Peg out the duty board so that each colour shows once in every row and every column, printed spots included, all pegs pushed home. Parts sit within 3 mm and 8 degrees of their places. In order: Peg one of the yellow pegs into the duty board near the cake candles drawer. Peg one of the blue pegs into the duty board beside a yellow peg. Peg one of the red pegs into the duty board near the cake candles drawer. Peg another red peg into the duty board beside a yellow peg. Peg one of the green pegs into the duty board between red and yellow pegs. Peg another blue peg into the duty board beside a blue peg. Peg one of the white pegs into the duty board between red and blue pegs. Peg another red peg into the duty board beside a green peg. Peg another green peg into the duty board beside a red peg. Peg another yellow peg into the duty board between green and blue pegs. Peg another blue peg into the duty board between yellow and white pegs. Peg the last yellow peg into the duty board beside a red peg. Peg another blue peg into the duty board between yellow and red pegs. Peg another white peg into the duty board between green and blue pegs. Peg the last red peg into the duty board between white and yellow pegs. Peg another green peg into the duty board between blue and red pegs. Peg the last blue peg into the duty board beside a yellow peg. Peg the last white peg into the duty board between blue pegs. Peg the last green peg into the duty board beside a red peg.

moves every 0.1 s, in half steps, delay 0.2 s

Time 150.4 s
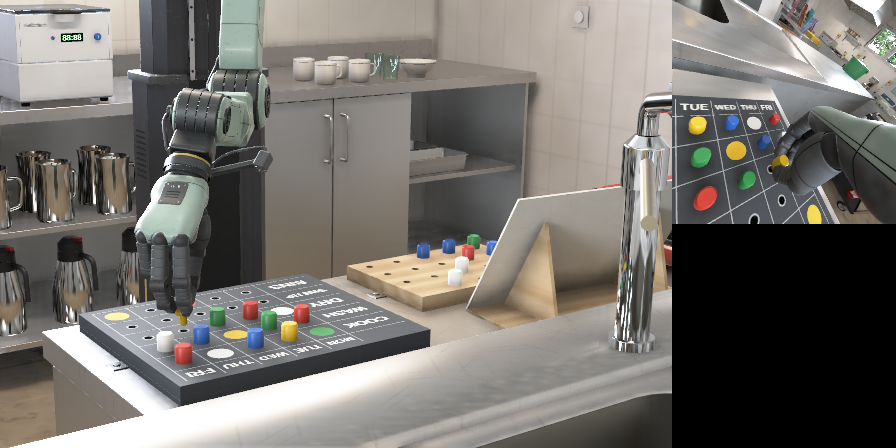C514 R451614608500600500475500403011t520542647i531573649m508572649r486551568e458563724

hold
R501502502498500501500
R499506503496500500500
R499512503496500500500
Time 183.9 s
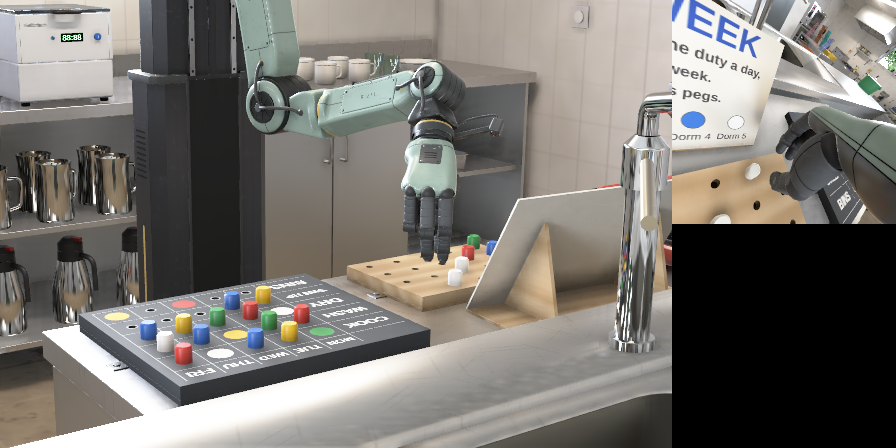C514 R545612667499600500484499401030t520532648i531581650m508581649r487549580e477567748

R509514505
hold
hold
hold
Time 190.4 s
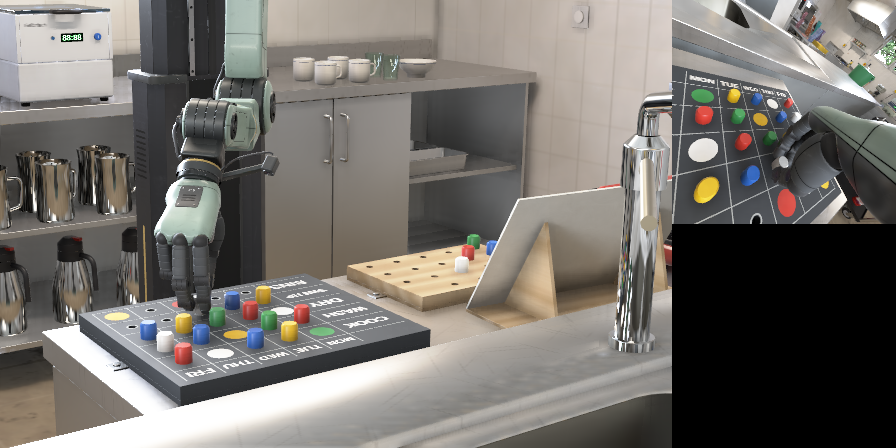C514 R454620626501600498483498401011t519539648i531570650m508570649r487551568e459568743

R501502502t500501500i500501500m500501500
R500500500t500499500i500501500
R500498500i500501500m500501500
R500492500i500501500m500501500
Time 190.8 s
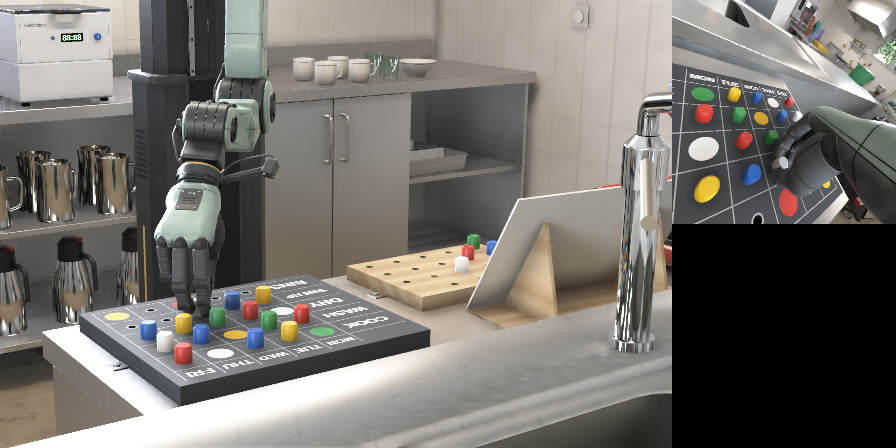C514 R454620626501600498483498401015t519537648i531571650m508571649r487551568e459568743

R501484502t500498500i500503500m500503500
R500474500t500493500i500509500m500509500r500499503
R504466503t500493500i499509499m500509500r500498507
R524460518t500496501i500506500m500506501r500497508
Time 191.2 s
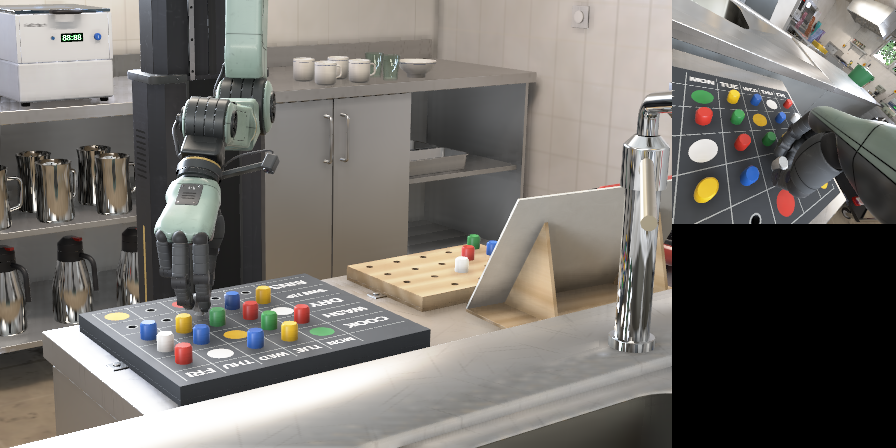C514 R454617626501600498483498401021t519534648i531575650m508575649r487551568e459568743

R546464536t501500500r500498508
R567476552
R581488563r500500503
R587498567
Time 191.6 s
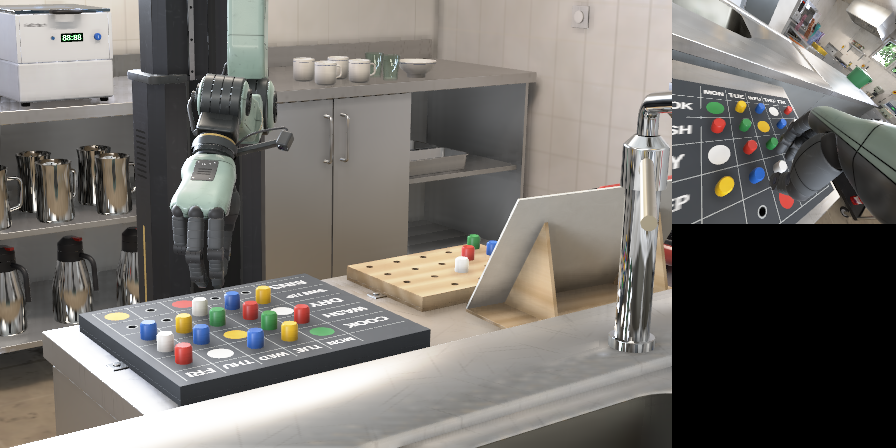C514 R464610633500600498483498401031t520531648i531581650m508581650r487548578e461569749

R587502567502498499500r500500501
R587502567
R587502567
R588502569
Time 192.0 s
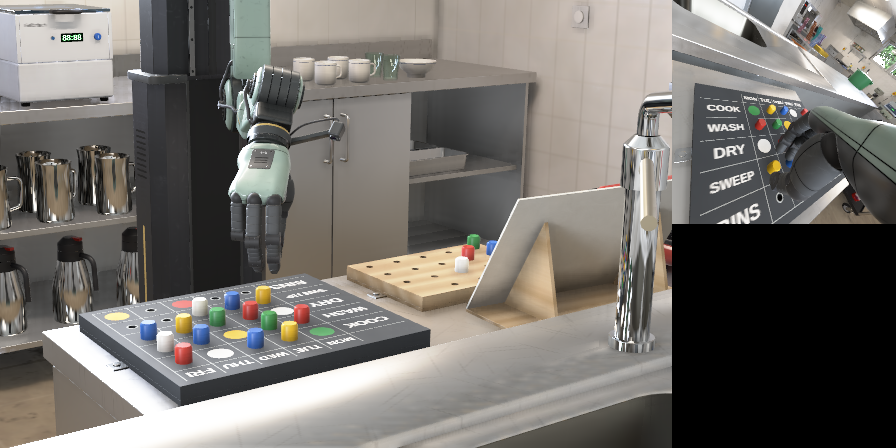C514 R483609648500600498483498401030t520531648i531581650m508581650r487548579e460569761

R588502569504500498500
R587500567
R587502567
R587502567
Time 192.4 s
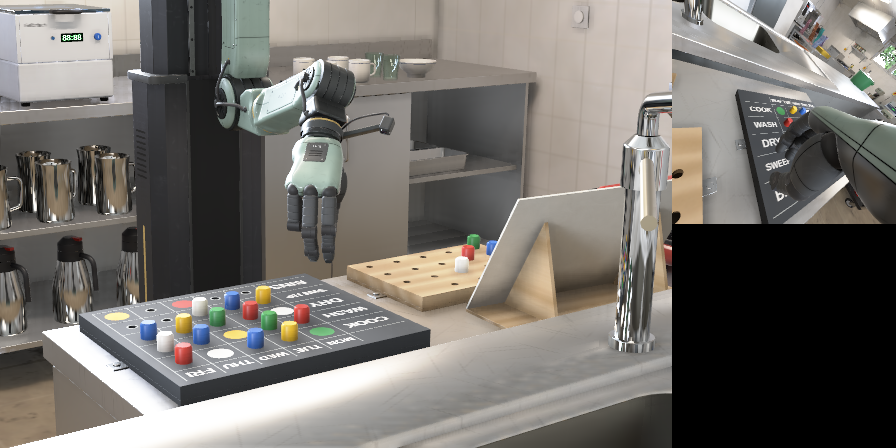C514 R502609663500600498483498401030t520531648i531581650m508581650r487548580e457569765

R587502567
R589502566
R590502568
R590500568504498500500
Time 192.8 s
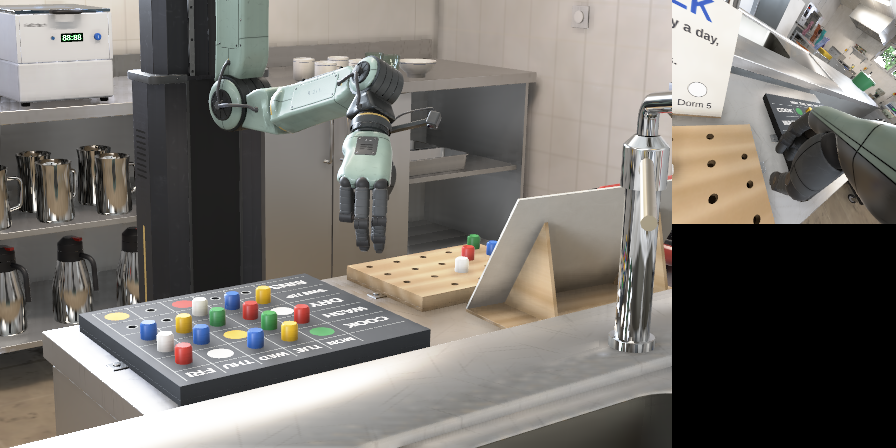C514 R521609678500600498483498401030t520531648i531581650m508581650r487548580e457569763

R587500567
R587502567
R587504567
R580510562
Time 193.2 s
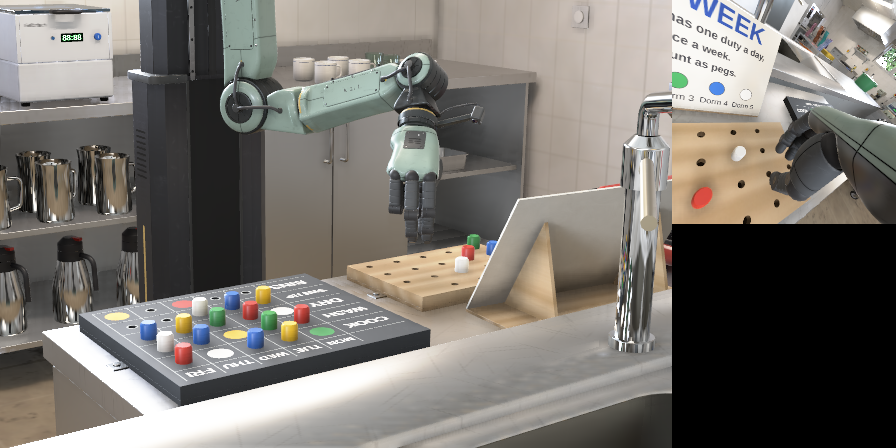C514 R540609693500600499484499401030t520531648i531581650m508581650r487548580e464569758

R569518552
R548524535
R526524518
R511516508
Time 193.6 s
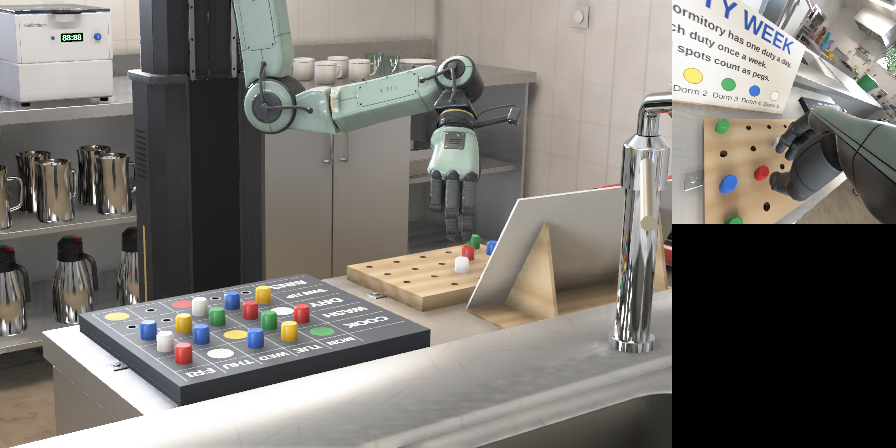C514 R555613704499600499484499401030t520531648i531581650m508581650r487548580e474568757

R503504501502500499500
R500500500
hold
R500502500
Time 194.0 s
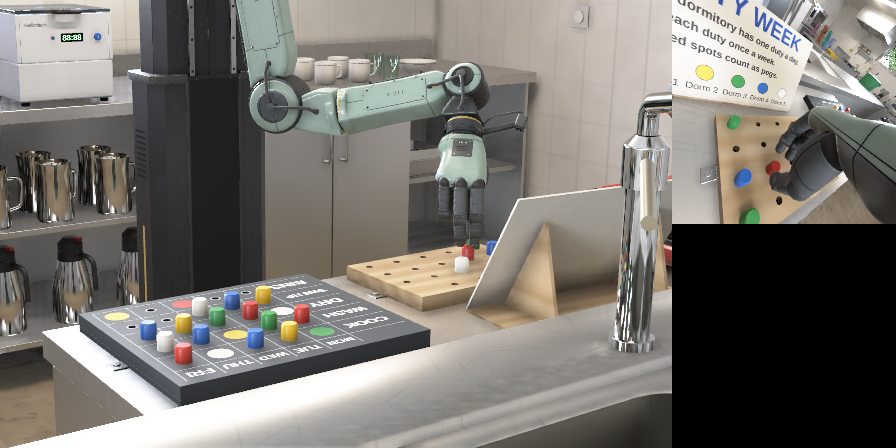C514 R556615705500600500484500401030t520531648i531581650m508581650r487548580e474568756

R499512498
R499524498i500498500m500498500
R500528500t500503501i500495500m500495500
R500522500i500494500m500495500
R500512500t500504500i500494500m500495500
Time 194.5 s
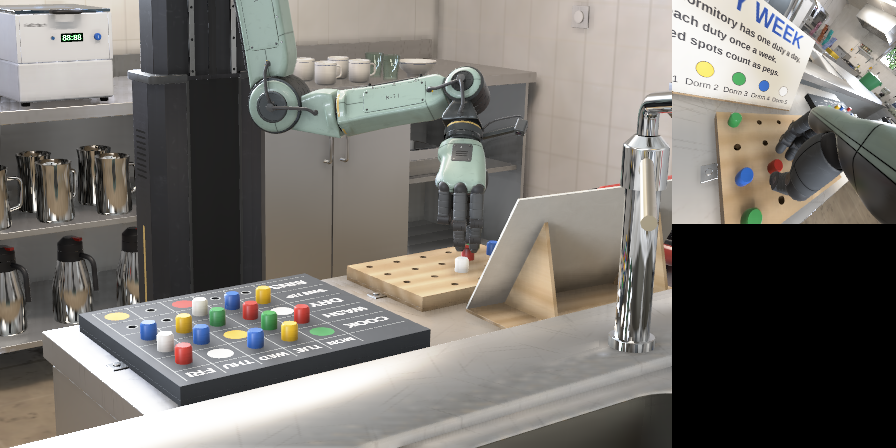C514 R556619705500600500484500401029t520531648i531580650m508580650r487548580e474568756

Rt499505500m500496500
Rt499505500
Rt500505500i500497500m500497500
Rt500505500i500494500m500494500
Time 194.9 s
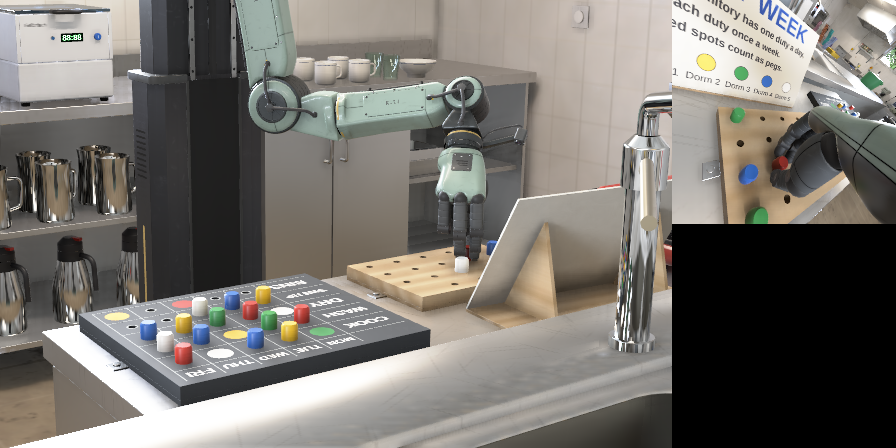C514 R556621705500600500484500401018t519536649i531574650m508574650r487548580e474568757

Rt500500499i499496500m500499500
Rt501510497i499496498m500496498r500500499
Rt502519494i498494497m500494496r500500497
Rt503526492i498490496m500490495r500500496
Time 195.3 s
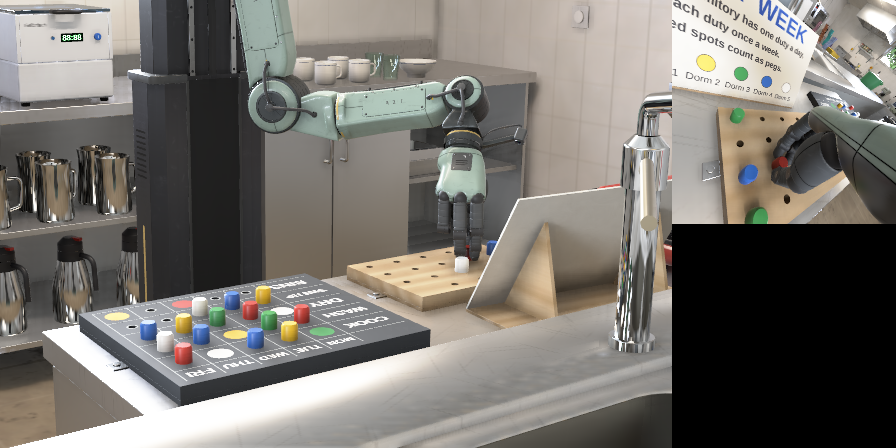C514 R556621705500600500484500401015t519537649i531571651m508572651r487548580e474568757

Rt502523492
R500492500i498488496m499489495r500500497
R500480500r500500497
R500468500r500500497
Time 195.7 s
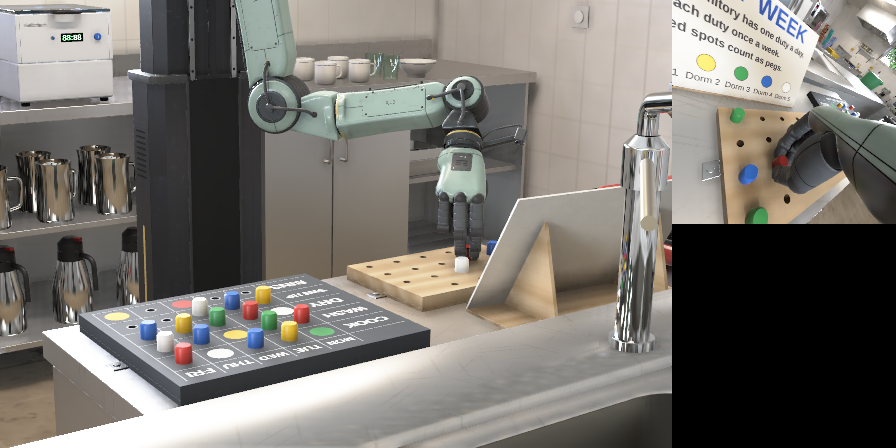C514 R556621705500600500484500401012t520541648i531572650m509572650r487548576e474568757

R496458497r500501497
R482448486r500501497
R465448472
R444464456r500501497
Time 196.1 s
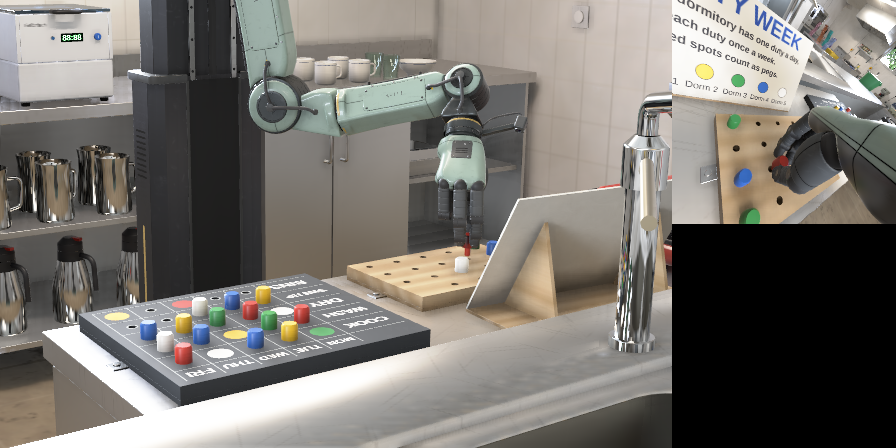C514 R556613704500600500484500401011t519541648i531572650m508572650r487549572e473568756

R424480443
R416490436
R416498436r500502499
R417502437
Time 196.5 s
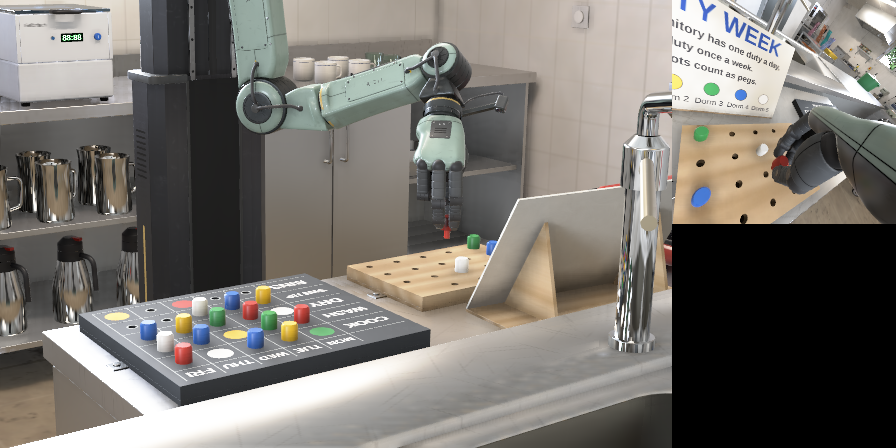C514 R542605694500600501484501401011t519541648i531572650m508572650r487550568e465569758

R419502437
R418500435
R416500436
R416500436
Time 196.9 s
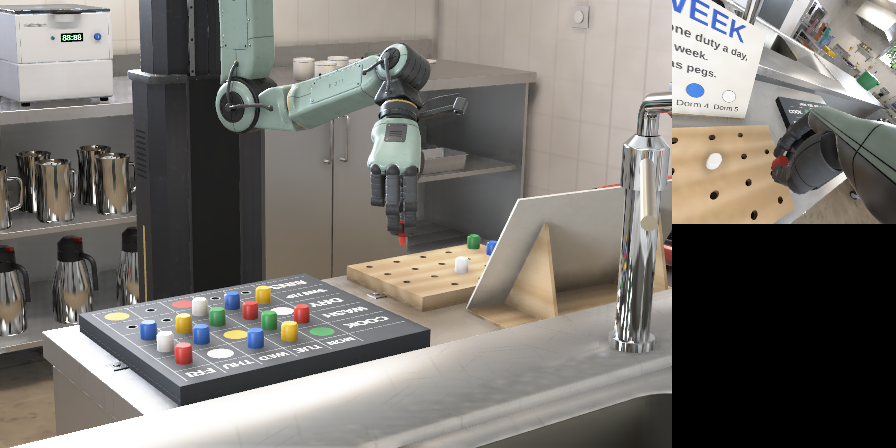C514 R524605680500600501484501401011t519541648i531572650m508572650r487552568e458569762

R416500436
R419500437
R419502437
R418500435
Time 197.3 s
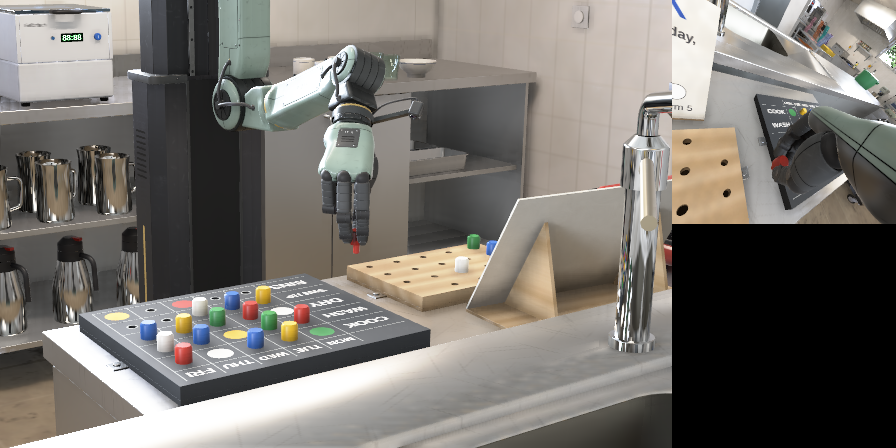C514 R505605665501600501484501401011t519541648i531572650m508572650r487552568e458569764

R416500434
R416502436
R418500435
R418500435
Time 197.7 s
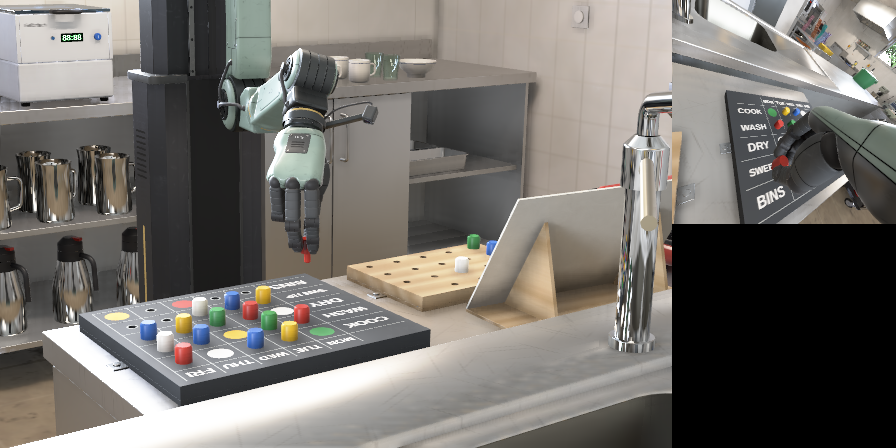C514 R486605651501600501484501401011t519541648i531572650m508572650r487552568e460569759

R418500435
R418500435
R417500433
R416504434
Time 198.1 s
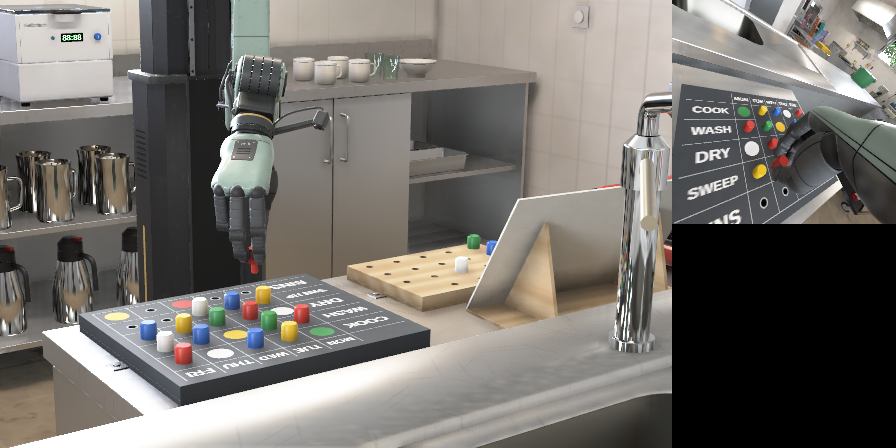C514 R468605637501600501484501401011t519541648i531572650m508572650r487552568e461569749

R419510437
R430522447
R446534457
R470538474
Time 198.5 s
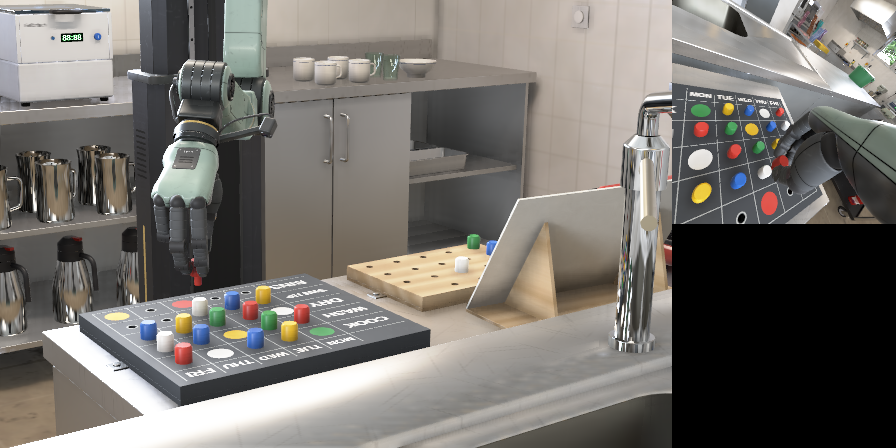C514 R450607623501600501484501401011t519541648i531572650m508572650r487552568e458566736

R489532492
R499518498
hold
hold
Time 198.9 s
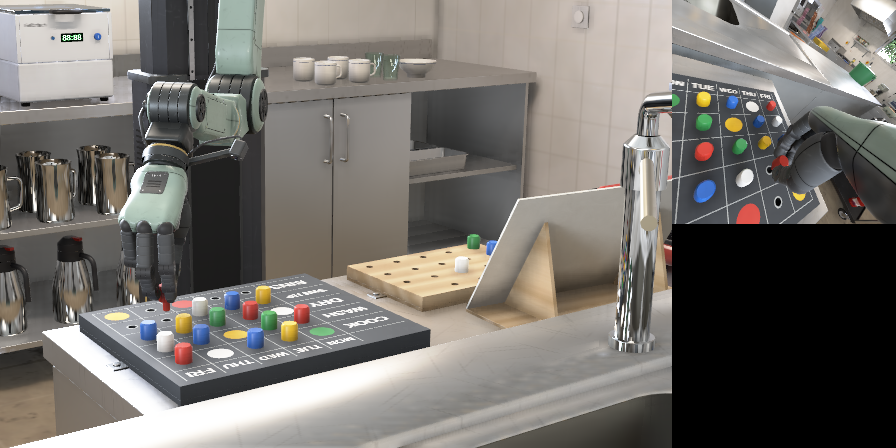C514 R444614619500600501484501401011t519541648i531572650m508572650r487552568e456566734

R501504502498500501500
R501508502496500500500
R501514502
R501518502
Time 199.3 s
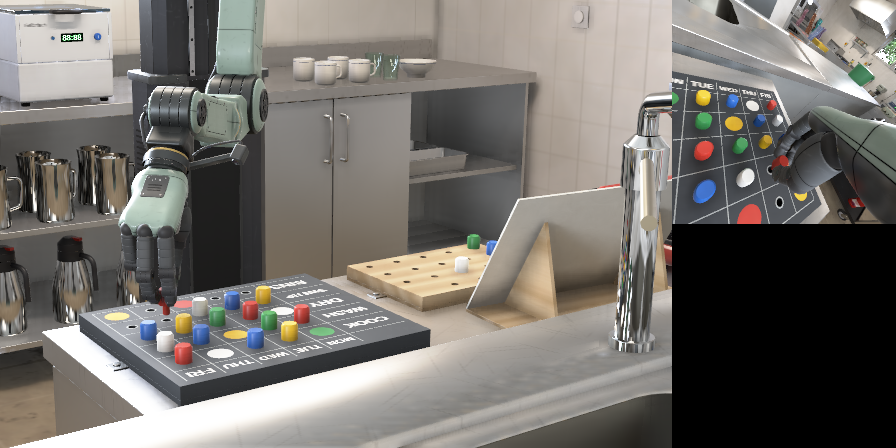C514 R444615619500600499484499401011t519541648i531572650m508572650r487552568e457566735

R500512500
hold
hold
hold
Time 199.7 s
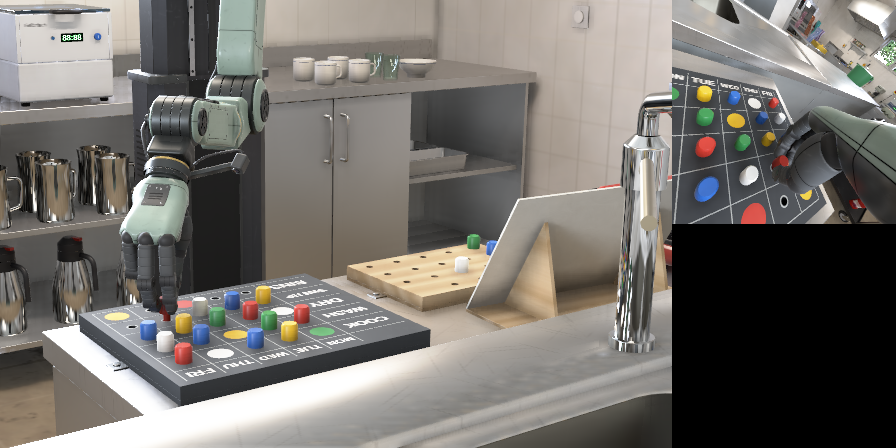C514 R444618619500600498484498401011t519541648i531572650m508572650r487552568e457566735

R502508499
R502516499
R500518500
R500514500t501516495i498491497m500492497
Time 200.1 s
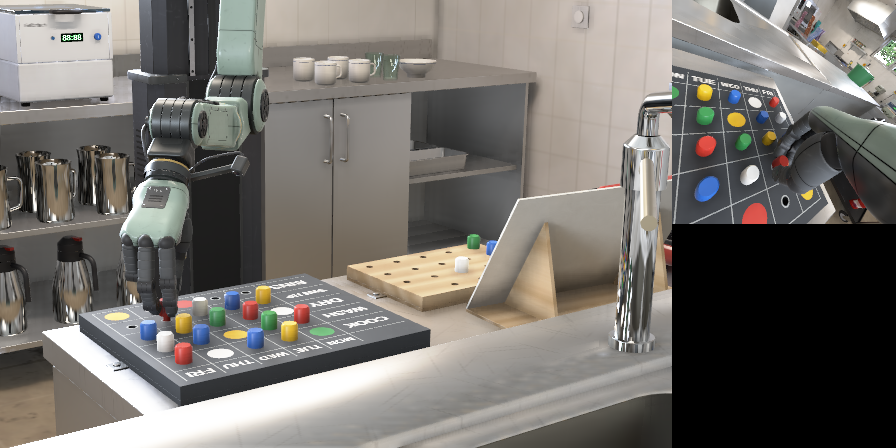C514 R444619619500600498484499401011t519541648i531572650m508572650r487552568e457566735

R500506500t500505499i499497499m500497499
R500500500t500501500i500501500m500501500
Rt501500500i500501500
R500498500t500500499i500501500m500501500
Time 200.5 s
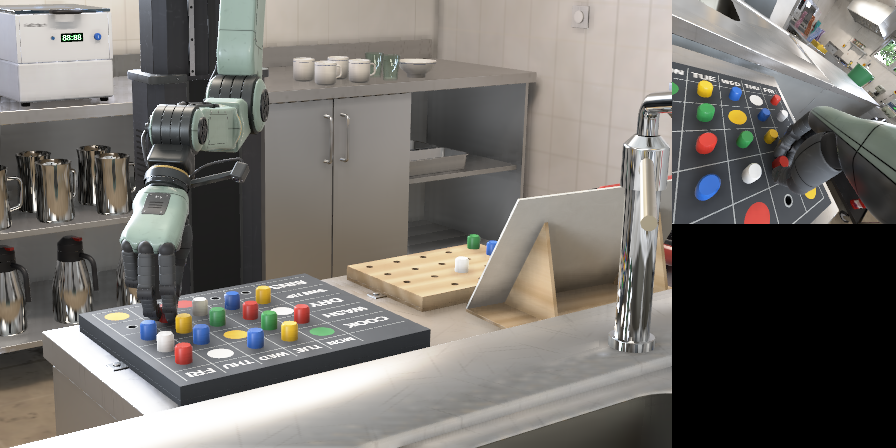C514 R444620619500600498484498401014t519539649i531572650m508572650r487552568e457566735

R500492500t500500499i500501500m500501500
R500486500t500498500i500503500m500503500
R502474499t500493500i500508500m500508500r500499503
R504464503t500492501r500499506
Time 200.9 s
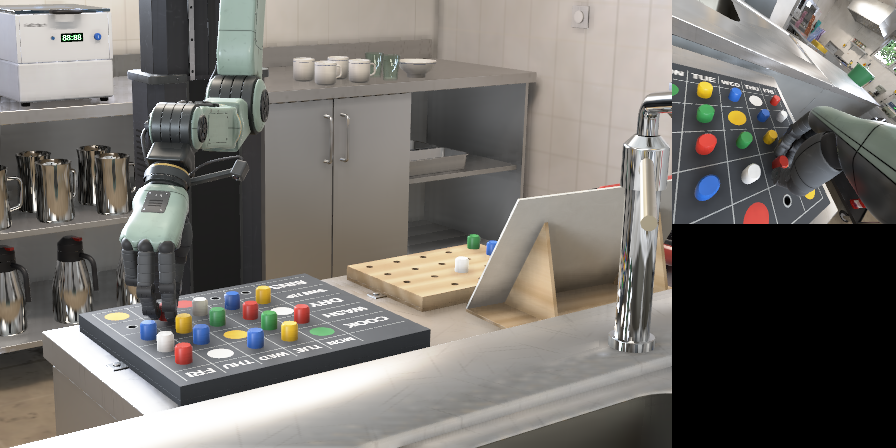C514 R444619619500600498484498401017t519538648i531574650m508574650r487552568e457566735

R519460517t500495500i500504500r500499506
R539464537m500501500r500499506
R559476554r500498505
R573490565r500498505
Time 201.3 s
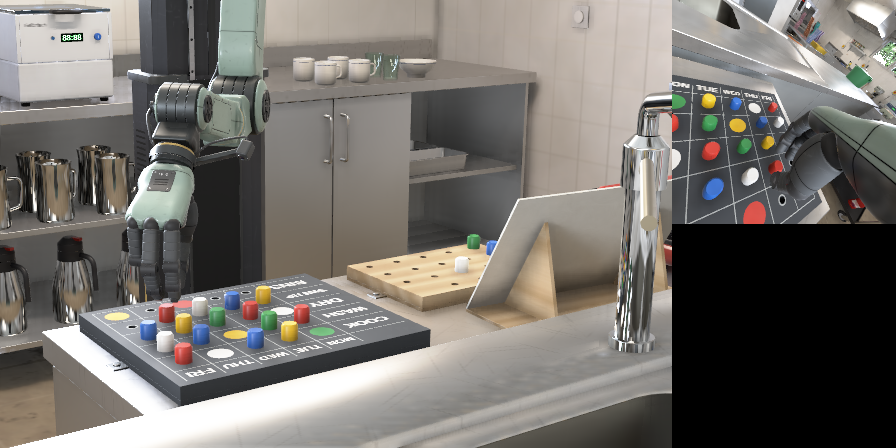C514 R448611623500600498484498401031t519531649i531581650m508581650r487550574e458567739

R577498570
R577500570
R577502570
R579502569504500498500
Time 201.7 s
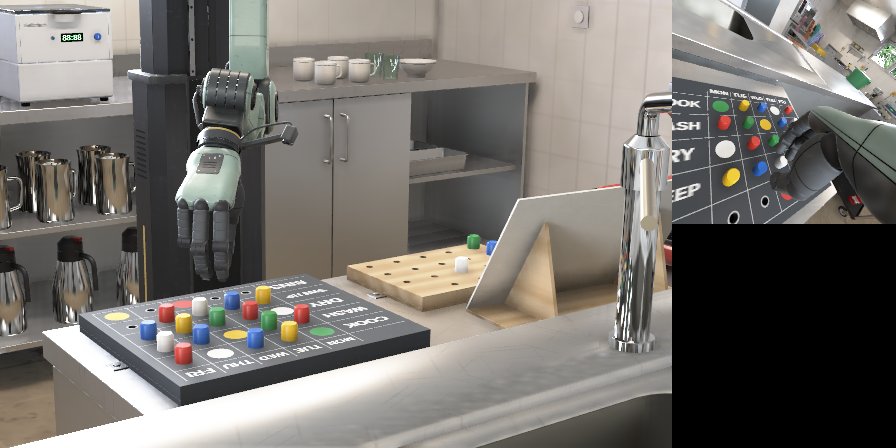C514 R465609638500600498483498401030t519531648i531581650m508581650r487548579e461569754

R579502569
R578502571
R578502571
R577500570
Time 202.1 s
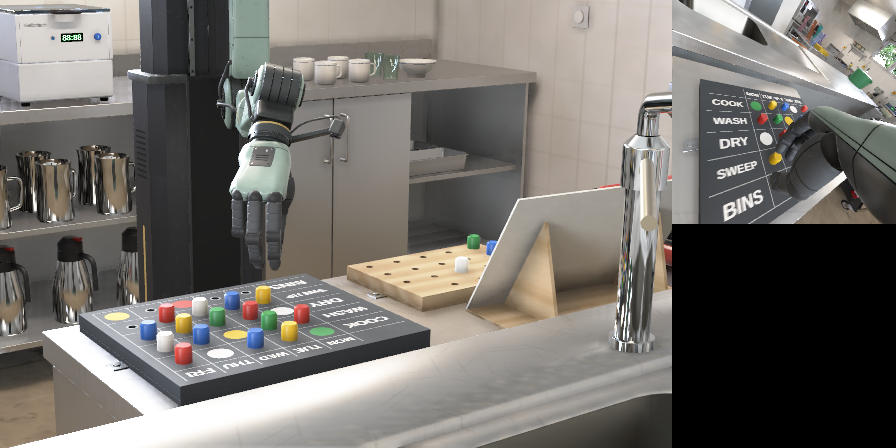C514 R482609653500600498483498401030t519531648i531581650m508581650r487548579e459569765

R579500569
R579502569
R579502569
R578502571
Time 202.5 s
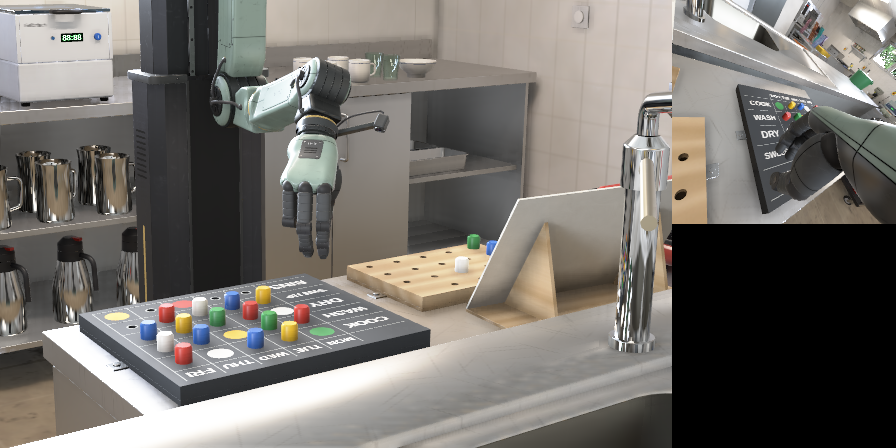C514 R499609668500600498483498401030t519531648i531581650m508581650r487548579e453568770

R578502571
R580502571
R579502569
R579502569504498500500
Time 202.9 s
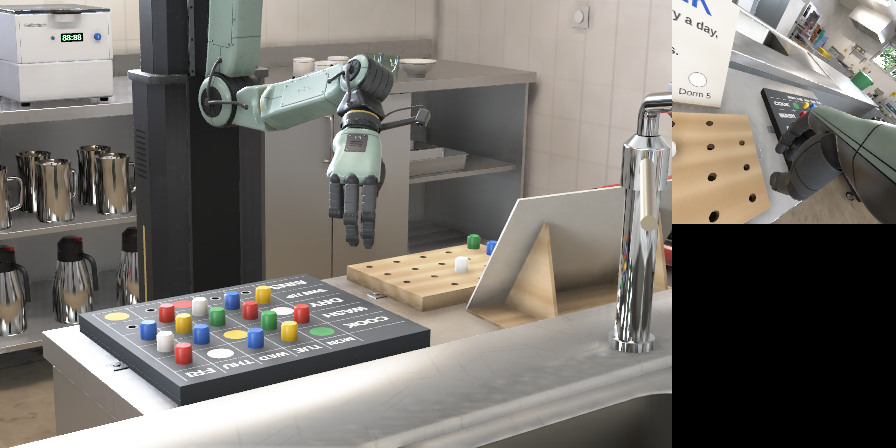C514 R517609684500600498483498401030t519531648i531581650m508581650r487548579e451569767

R580502571
R580502571
R580500571
R580500571
